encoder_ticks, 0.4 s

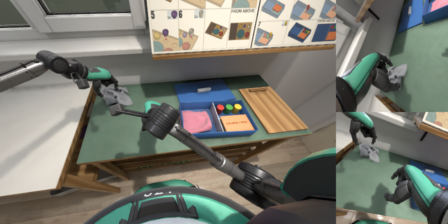R joints 17 13 -50 131 -8 -96 68, 372 38 166, 7 33 -94, 98 -18 2, 32, tips 15 15 124, 15 79 125, 6 43 75, -10 41 65, -21 39 60. L joints 77 58 -80 98 80 -49 -13, 556 200 172, 10 8 -99, -65 76 0, 39, tips 14 -10 124, 16 -84 126, 6 -44 74, -10 -40 66, -21 -40 59. Torso joints 282. Base. Head -8 49. Camera 113 -11 567, 58 -9 -81, -14 -99 1
2247,2192,1481,3542,1956,955,2816,32,15,15,124,15,79,125,6,43,75,-10,41,65,-21,39,60,2923,2711,1143,3159,2964,1495,1898,39,14,-10,124,16,-84,126,6,-44,74,-10,-40,66,-21,-40,59,282,0,0,2048,1956,2606

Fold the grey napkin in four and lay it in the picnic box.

2246,2192,1481,3542,1956,956,2816,32,15,14,124,15,80,125,6,43,74,-10,41,65,-21,39,60,2887,2561,1088,2989,2772,1577,2076,38,15,-11,124,15,-84,126,6,-44,74,-10,-41,65,-21,-40,59,283,0,0,2048,1955,2604
